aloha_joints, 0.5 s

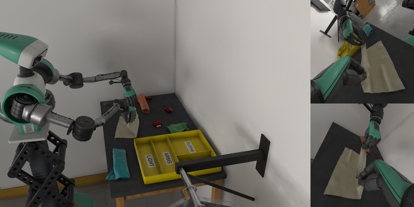R joints 68 21 -80 80 73 -45 -7, 516 83 104, 3 8 -100, 45 89 9, 0, tips 14 40 125, 21 52 126, 4 52 126, -13 47 122, -28 49 109. L joints 49 38 -32 62 89 -83 -85, 558 269 108, 13 -7 -99, -6 100 -8, 0, tips 18 -46 123, 21 -56 125, 4 -49 126, -12 -47 122, -27 -49 109. Torso joints 346. Base. Camera 407 -1528 1069, 16 87 -47, 98 -19 -3
[0.858, 0.670, -0.567, 1.077, 1.554, -1.452, -1.486, 0.00, 0.018, -0.046, 0.123, 0.021, -0.056, 0.125, 0.004, -0.049, 0.126, -0.012, -0.047, 0.122, -0.027, -0.049, 0.109, 1.185, 0.361, -1.402, 1.403, 1.270, -0.787, -0.121, 0.00, 0.014, 0.040, 0.125, 0.021, 0.052, 0.126, 0.004, 0.052, 0.126, -0.013, 0.047, 0.122, -0.028, 0.049, 0.109, 0.346, 0.000, 0.000, 0.000]

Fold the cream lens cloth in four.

[0.737, 0.738, -0.550, 1.190, 1.574, -1.444, -1.507, 0.00, 0.017, -0.060, 0.118, 0.020, -0.048, 0.122, 0.005, -0.042, 0.123, -0.012, -0.047, 0.122, -0.027, -0.049, 0.109, 1.136, 0.385, -1.441, 1.500, 1.171, -0.770, -0.036, 0.00, 0.017, 0.061, 0.117, 0.020, 0.041, 0.121, 0.005, 0.044, 0.122, -0.013, 0.047, 0.122, -0.028, 0.049, 0.109, 0.346, 0.000, 0.000, 0.000]
